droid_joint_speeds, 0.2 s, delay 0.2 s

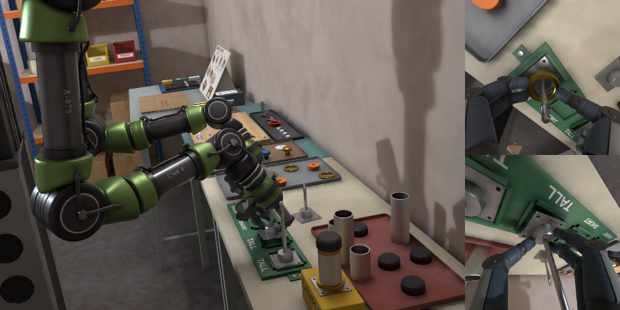R joints -22 -16 112 -30 -70 -87, 440 -102 890, 29 33 -90, -55 82 12, 20, tips 0 -19 144, 12 25 147, -12 13 145. L joints -11 -7 105 29 -66 136, 459 93 884, 2 -4 -100, 62 -78 5, 36, tips 0 26 129, 12 -27 131, -12 -27 131. Torso joints 729. Base. Camera 68 -1099 1439, 27 91 -33, 94 -31 -10

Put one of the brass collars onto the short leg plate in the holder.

[0.17, -0.12, -0.01, 0.18, 0.33, 0.12, 0.96, 0.000, 0.000, 0.000, 0.000, 0.000, 0.000, 0.000, 0.000, 0.000, 0.01, 0.00, -0.12, 0.03, 0.11, -0.09, 0.83, 0.000, 0.000, 0.000, 0.000, 0.000, 0.000, 0.000, 0.000, 0.000, 0.000, 0.000, 0.000, 0.00]
